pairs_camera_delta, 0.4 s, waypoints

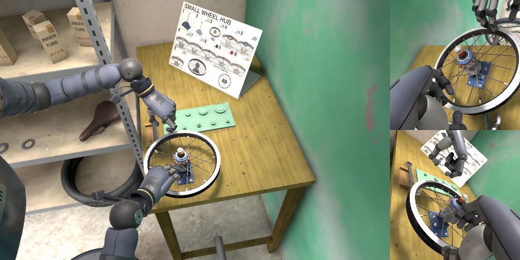R -98 162 887, 19 34 92, 33 -90 27, 40, tips 15 20 124, 21 75 125, 4 74 126, -12 75 122, -27 77 109. L -107 -5 1011, 4 65 76, -85 -38 37, 17, tips 17 -24 106, 17 -70 108, 6 -44 74, -10 -40 66, -21 -39 59. Base. Camera 897, -6 -63 -77

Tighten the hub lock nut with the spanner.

R: position x=+0 y=+0 z=+0 grip=+1 thumb thumb_x=+0 thumb_y=-1 thumb_z=+0 index index_x=+0 index_y=+0 index_z=+0 middle middle_x=+0 middle_y=+0 middle_z=+0 ring ring_x=+0 ring_y=-1 ring_z=+0 little little_x=+0 little_y=+0 little_z=+0 | L: position x=-27 y=-16 z=+41 rotation rx=-0.6 ry=-15.4 rz=-19.8 grip=-1 thumb thumb_x=+0 thumb_y=+0 thumb_z=+0 index index_x=-1 index_y=+1 index_z=+0 middle middle_x=+0 middle_y=+0 middle_z=+0 little little_x=+0 little_y=+0 little_z=+0 | base forward=+0 left=+0 turn_left=+0.0
